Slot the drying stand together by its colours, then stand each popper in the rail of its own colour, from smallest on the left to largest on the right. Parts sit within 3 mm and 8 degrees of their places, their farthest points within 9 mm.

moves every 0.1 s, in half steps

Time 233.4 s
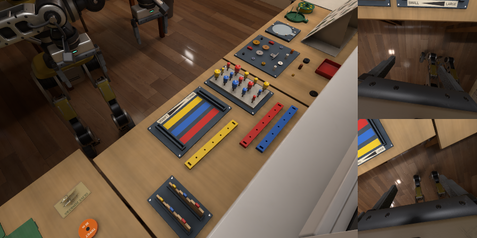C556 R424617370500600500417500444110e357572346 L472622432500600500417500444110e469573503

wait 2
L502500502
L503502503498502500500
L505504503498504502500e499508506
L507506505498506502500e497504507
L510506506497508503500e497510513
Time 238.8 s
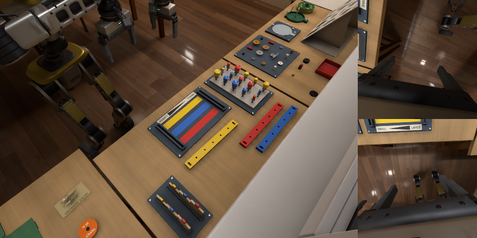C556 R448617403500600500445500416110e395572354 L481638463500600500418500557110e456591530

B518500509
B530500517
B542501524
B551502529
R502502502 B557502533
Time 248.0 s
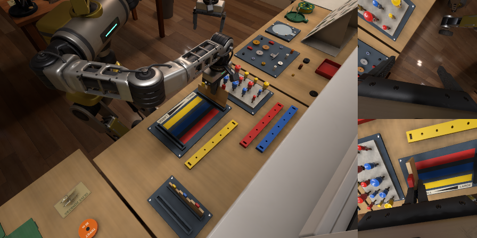C556 R533654386502600497430500428005e480594338 L531637465500600500406500535110e490591524

R516528544e514518544
R507530521e507516523
R502528508
R500518500
hold
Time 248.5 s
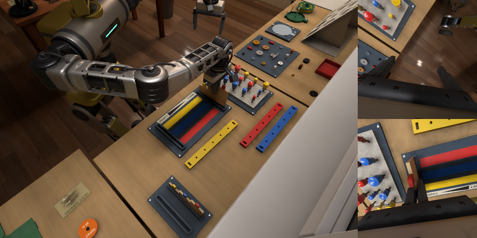C556 R535661392503600497430500428005e482598344 L531638465500600500406500535110e490591524

hold
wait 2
R500504500498500498500
R502508500
R500510500
R498508500
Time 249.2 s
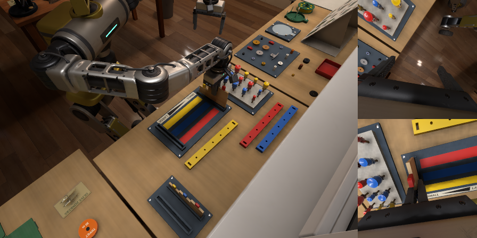C556 R536662392503600496430500428005e482598344 L531638465500600500406500535110e490591524

R497508503
R493508506
R492508508
R493510508
R495512505
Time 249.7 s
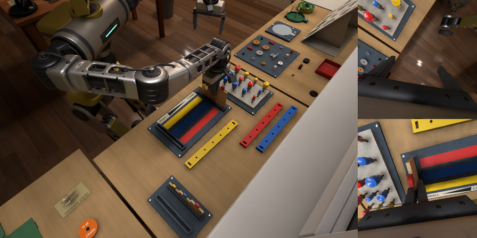C556 R535663392504600496430500428005e482599344 L531638465500600500406500535110e490591524

R498516502503500503500
R500518500505500505500
R502518498505500505500
R502518498
R502518498502500502500
